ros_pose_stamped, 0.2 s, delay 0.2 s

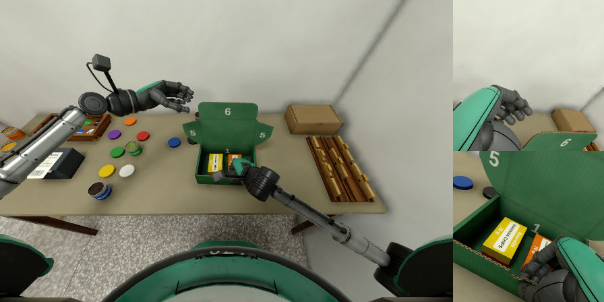R 361 -18 843, 1 27 -96, 100 0 1, 0, tips 16 42 123, 21 55 124, 4 55 124, -12 54 121, -27 53 109. L 505 120 1073, 0 -92 -39, -100 1 -2, 61, tips 15 -8 124, 21 -84 125, 4 -84 125, -13 -85 121, -28 -86 110. Base. Head 0 49. Camera 107 1 1346, 60 0 -80, 0 -100 0
right_pose: {position: {x: 0.3608, y: -0.0175, z: 0.8427}, orientation: {x: -0.702, y: -0.700, z: -0.098, w: 0.093}}
right_gripper: {position: 0.0000}
right_thumb: {thumb_x: 0.0159, thumb_y: 0.0423, thumb_z: 0.1231}
right_index: {index_x: 0.0210, index_y: 0.0545, index_z: 0.1244}
right_middle: {middle_x: 0.0036, middle_y: 0.0546, middle_z: 0.1241}
right_ring: {ring_x: -0.0123, ring_y: 0.0543, ring_z: 0.1208}
right_little: {little_x: -0.0267, little_y: 0.0532, little_z: 0.1092}
left_pose: {position: {x: 0.5047, y: 0.1197, z: 1.0726}, orientation: {x: 0.584, y: -0.594, z: 0.394, w: 0.388}}
left_gripper: {position: 0.0607}
left_thumb: {thumb_x: 0.0150, thumb_y: -0.0082, thumb_z: 0.1245}
left_index: {index_x: 0.0210, index_y: -0.0837, index_z: 0.1253}
left_middle: {middle_x: 0.0041, middle_y: -0.0842, middle_z: 0.1253}
left_ring: {ring_x: -0.0127, ring_y: -0.0847, ring_z: 0.1214}
left_little: {little_x: -0.0277, little_y: -0.0862, little_z: 0.1096}
base: {forward: 0.0000, left: 0.0000, turn_left: 0.000}
head: {pan: 0.000, tilt: 0.854}

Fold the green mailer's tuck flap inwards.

right_pose: {position: {x: 0.3578, y: -0.0197, z: 0.8324}, orientation: {x: -0.704, y: -0.697, z: -0.091, w: 0.097}}
right_thumb: {thumb_x: 0.0180, thumb_y: 0.0663, thumb_z: 0.1121}
right_index: {index_x: 0.0198, index_y: 0.0423, index_z: 0.1188}
right_middle: {middle_x: 0.0041, middle_y: 0.0490, middle_z: 0.1216}
right_ring: {ring_x: -0.0120, ring_y: 0.0518, ring_z: 0.1199}
right_little: {little_x: -0.0277, little_y: 0.0522, little_z: 0.1092}
left_pose: {position: {x: 0.5044, y: 0.0708, z: 1.0547}, orientation: {x: 0.580, y: -0.598, z: 0.392, w: 0.390}}
left_gripper: {position: 0.0338}
left_thumb: {thumb_x: 0.0149, thumb_y: -0.0226, thumb_z: 0.1245}
left_index: {index_x: 0.0210, index_y: -0.0704, index_z: 0.1253}
left_middle: {middle_x: 0.0041, middle_y: -0.0709, middle_z: 0.1254}
left_ring: {ring_x: -0.0127, ring_y: -0.0714, ring_z: 0.1214}
left_little: {little_x: -0.0278, little_y: -0.0741, little_z: 0.1094}
base: {forward: 0.0000, left: -0.0002, turn_left: 0.000}
head: {pan: -0.003, tilt: 0.854}
